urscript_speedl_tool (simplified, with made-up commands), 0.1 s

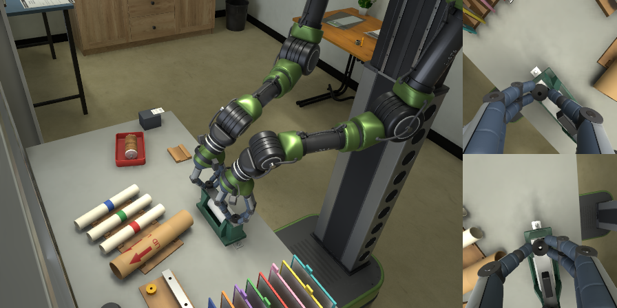R -14 823 868, 1 99 13, 89 -7 45, 19, tips 0 -19 145, 12 16 147, -12 17 147. L 66 823 739, 5 99 -11, -97 7 24, 20, tips 0 21 146, 12 -16 147, -12 -16 147. Base. Camera 921, 4 63 77, 100 -7 0

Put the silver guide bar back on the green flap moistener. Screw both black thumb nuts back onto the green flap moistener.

right: speedl(in_tool([0.000, 0.000, 0.000, -0.19, -0.12, 1.73]), a=5)
right: rq_move(248)
right: set_thumb([0.000, 0.043, -0.011])
right: set_index([0.000, 0.000, 0.000])
right: set_middle([0.000, -0.043, -0.013])
left: speedl(in_tool([-0.002, -0.005, 0.004, -0.15, 0.13, 1.74]), a=5)
left: rq_move(250)
left: set_thumb([0.000, -0.075, -0.033])
left: set_index([0.000, 0.055, -0.023])
left: set_middle([0.000, 0.057, -0.021])
set_base([0.000, 0.000, 0.00])
